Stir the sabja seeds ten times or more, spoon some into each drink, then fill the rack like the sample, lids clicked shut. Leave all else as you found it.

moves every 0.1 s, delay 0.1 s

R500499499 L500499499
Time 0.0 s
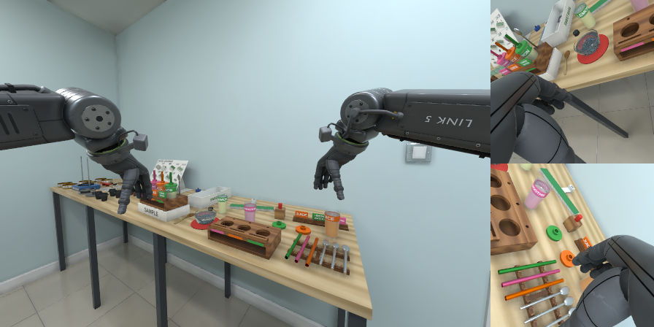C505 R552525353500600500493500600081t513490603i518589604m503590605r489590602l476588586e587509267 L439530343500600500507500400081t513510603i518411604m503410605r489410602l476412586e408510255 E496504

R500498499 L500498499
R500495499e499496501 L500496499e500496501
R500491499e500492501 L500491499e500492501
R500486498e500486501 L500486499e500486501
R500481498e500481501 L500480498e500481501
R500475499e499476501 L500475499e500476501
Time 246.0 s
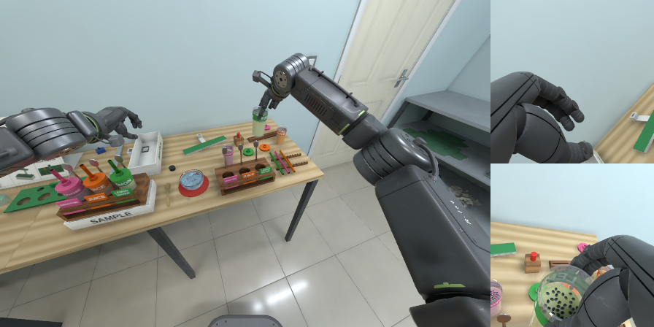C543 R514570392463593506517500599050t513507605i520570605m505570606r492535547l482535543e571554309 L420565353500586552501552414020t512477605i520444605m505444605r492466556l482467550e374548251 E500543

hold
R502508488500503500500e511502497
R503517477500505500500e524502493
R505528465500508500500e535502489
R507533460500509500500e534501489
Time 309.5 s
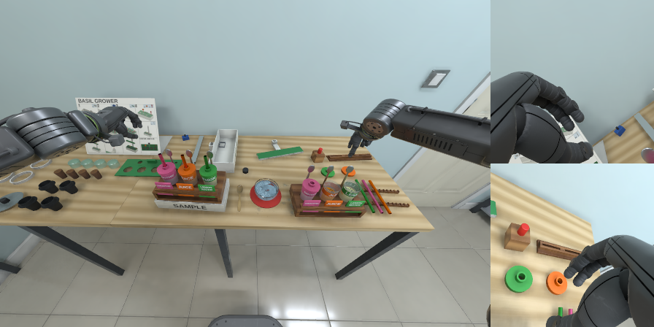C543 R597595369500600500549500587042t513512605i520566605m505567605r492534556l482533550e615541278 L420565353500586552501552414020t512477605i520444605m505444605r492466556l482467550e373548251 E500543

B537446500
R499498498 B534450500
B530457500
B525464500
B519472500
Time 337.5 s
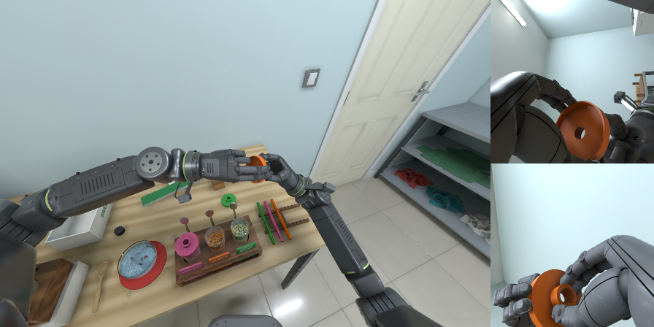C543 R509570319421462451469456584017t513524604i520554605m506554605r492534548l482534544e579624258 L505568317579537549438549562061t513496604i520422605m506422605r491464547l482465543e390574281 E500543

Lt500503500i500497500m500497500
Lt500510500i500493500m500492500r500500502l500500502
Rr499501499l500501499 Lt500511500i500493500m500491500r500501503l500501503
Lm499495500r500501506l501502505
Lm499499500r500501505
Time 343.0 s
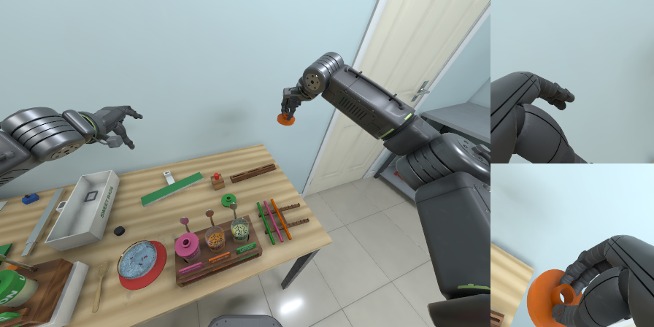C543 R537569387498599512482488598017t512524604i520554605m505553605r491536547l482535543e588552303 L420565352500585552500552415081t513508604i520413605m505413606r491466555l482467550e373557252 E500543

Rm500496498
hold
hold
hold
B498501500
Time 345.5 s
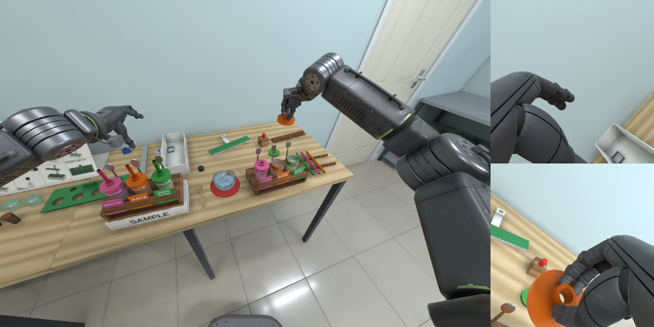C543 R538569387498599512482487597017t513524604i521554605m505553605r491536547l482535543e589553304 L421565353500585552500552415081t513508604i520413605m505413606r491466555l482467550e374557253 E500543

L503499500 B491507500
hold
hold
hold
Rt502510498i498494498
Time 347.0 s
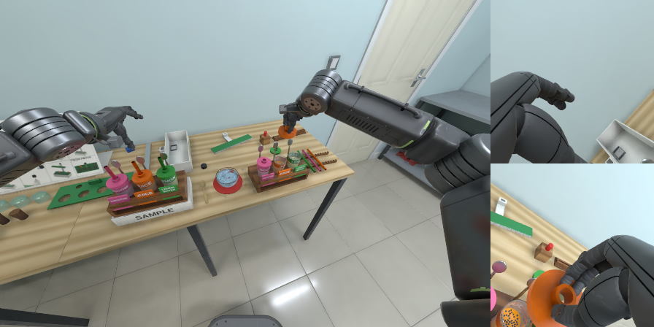C543 R537577374500599513495487599017t513524605i520554605m505553605r491536547l482535543e596549298 L420565352500585552500552415081t513508604i520413605m505413606r491466555l482467550e373557252 E500543

R502550511499526501500e478489513
R502550524499526500500t501512497i499493498m500496499e468490518
R503548529500526500500t501510498e461500522
R503547530500525499500t501511497e457511523
R503542527501523499500t501513496i499492498m500495498e457514521
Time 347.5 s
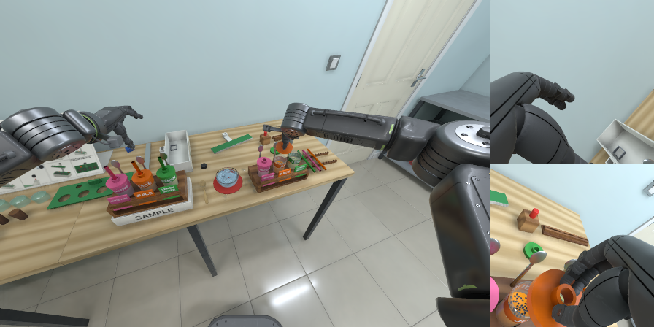C543 R538597379503599511530488595017t513524604i520554605m505553605r491536547l482535543e590545301 L420565352500585552500552415081t513508604i520413605m505413606r491466555l482467550e374557252 E500543

R502537522501520499500t501514496e460512517
R501524514501513500500
hold
Rt501511497
Rt501509498i499494498m500497499
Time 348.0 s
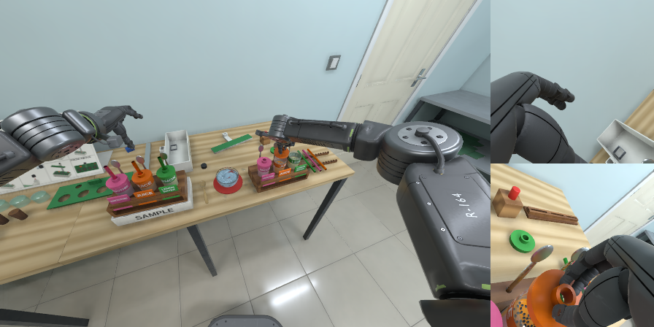C543 R539608386506599511549488586017t513524604i520554605m505553605r491536547l482535543e577549307 L420565352500585552500552415081t513508604i520413605m505413606r491466555l482467550e374557252 E500543

hold
hold
hold
hold
R502499500
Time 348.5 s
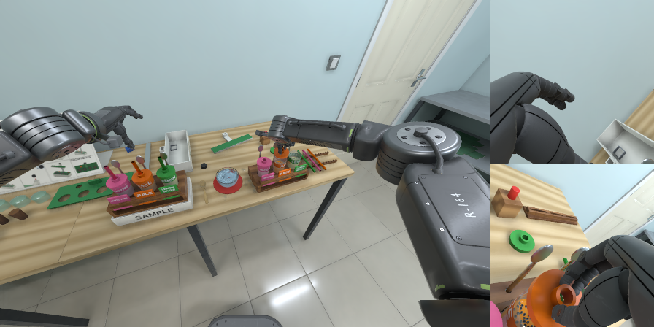C543 R539608387506599511549488586017t513523604i520554605m505553605r491536547l482535543e576549307 L420565352500585552500552415081t513508604i520413605m505413606r491466555l482467550e374557252 E500543

hold
hold
hold
hold
R500510496505501497500
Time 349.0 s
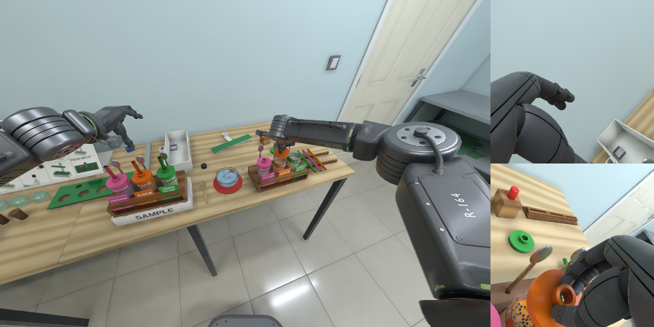C543 R539608387506599511549488586017t513523604i520554605m505553605r491536547l482535543e576549307 L420565352500585552500552415081t513508604i520413605m505413606r491466555l482467550e374557252 E500543

R499520494509501494500
R498524493509500494500
R499520496
R501512499503500499500
R502506501
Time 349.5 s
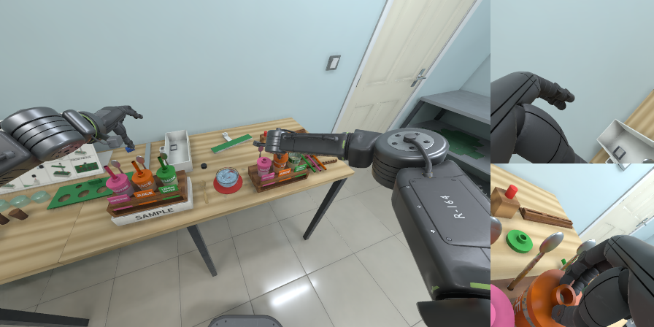C543 R539615386512597519548478585017t513523604i520554605m505553605r491536547l482535543e576553308 L420565352500585552500552415081t513508604i520413605m505413606r491466555l482467550e374557252 E500543

R503502503499500501500
R504501503497500502500
R504502504492500505500
R504503504489500507500
R504503504487500508500
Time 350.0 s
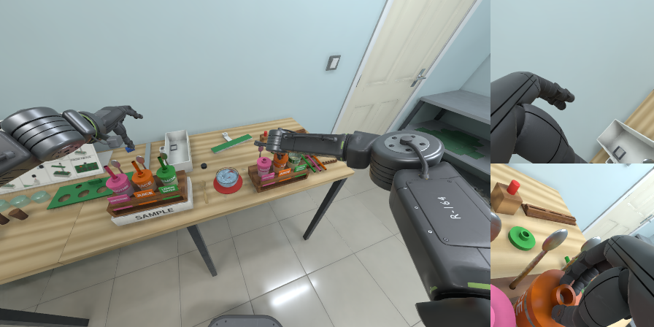C543 R539617388508599513549485586017t513523605i520554605m505553605r491536547l482535543e575554308 L420565352500585552500552415081t513508604i520413605m505413606r491466555l482467550e374557252 E500543

R503504502487500508500
R502503501490500506500
R502503499493500505500
R502502499
R502501499498500501500t502511497m500496498
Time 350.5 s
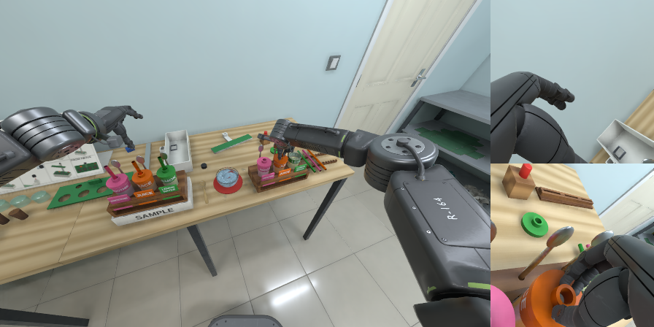C543 R540618388500600500550500587017t513523604i520554605m505553605r491536547l482535543e574556309 L420565352500585552500552415081t513508604i520413605m505413606r491466555l482467550e374557252 E500543

Rt502512497i499493498m500495498
Rt502514496
Rt502515496i499492498
hold
R501503499
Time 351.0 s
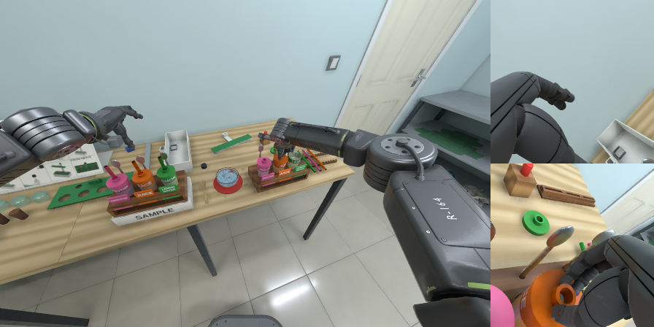C543 R540618388500600499550501587017t513524604i520554605m506553605r491536547l482535543e574556309 L420565352500585552500552415081t513508604i520413605m505413606r491466555l482467550e374557252 E500543

R501505499t501514496m499495498
R501507499
R501508499
R501509499
R502509499
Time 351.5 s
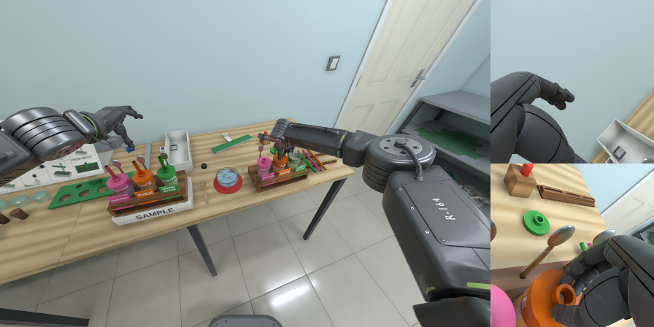C543 R540618389500600499550501587017t513524604i520554605m505553605r491536547l482535543e573556309 L420565353500585552500552415081t513508604i520413605m505413606r491466555l482467550e374557253 E500543

hold
R502510499
hold
hold
R501503500t501508498i499497499m500497499
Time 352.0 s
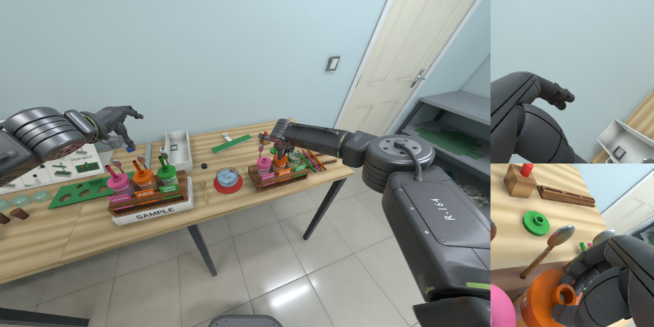C543 R540618389499600499550501587017t513524604i520554605m505553605r491536547l482535543e574557310 L420565353500585552500552415081t513508604i520413605m505413606r491466555l482467550e374557253 E500543

R501505499t500501500i500500501m500499500
Rt500499500i500501500m500501500
R502504498t500498500i500502500m500502500
R502503498t500498500i500504500m500503500
R502502498t500497500i500505500m500503500
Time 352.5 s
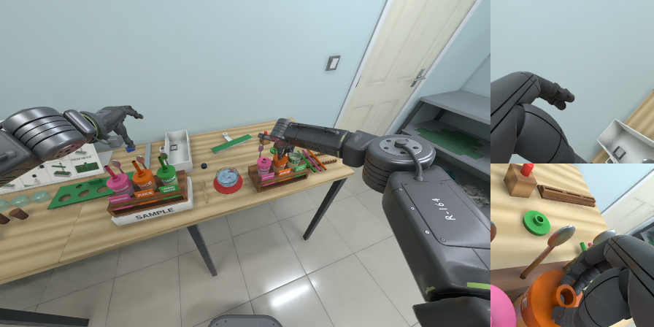C543 R540618389499600499550501587019t512522604i520554605m505554605r491536547l482535543e574557309 L420565353500585552500552415081t513508604i520413605m505413606r491466555l482467550e374557253 E500543

R502500499t500491500i500511500m500510500r500500502l500498502
R502498499t500490501i500512501m500511501r500499503l500499502
R501494499t500490501i500511501m501511501r500498504l501498505
R501490498t500494500i500508501r500499505l500500503
R501490498t500499500i500501500m501501500r500500503l500500502
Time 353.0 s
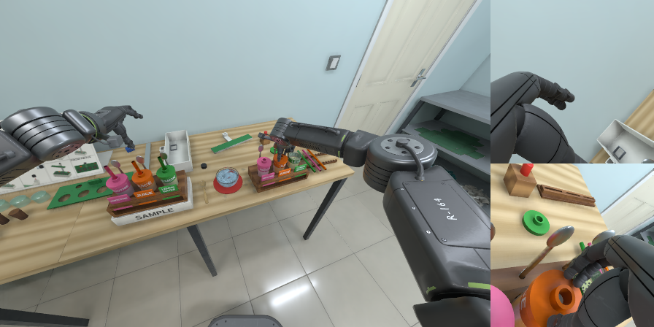C543 R540618388500600499550501587042t512512605i520567605m505566605r491534551l482533546e574556309 L420565352500585552500552415081t513508604i520413605m505413606r491466555l482467550e374557252 E500543

Rt500503500i500497500m500497500r500501503l500500501
Ri500495500r500500502l500500501
Rm500497500l500500501
Rl501500501
Rr500500501
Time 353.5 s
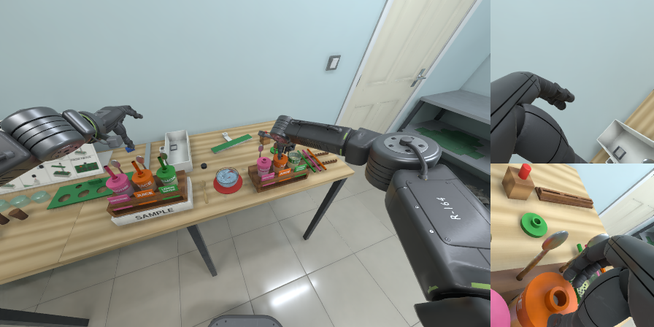C543 R540616388500600499550501587036t513514605i520564605m506564605r492534555l482533549e574555308 L420565352500585552500552415081t513508604i520413605m505413606r491466555l482467550e374557252 E500543

Rl501500501
hold
hold
Rl500499501
hold
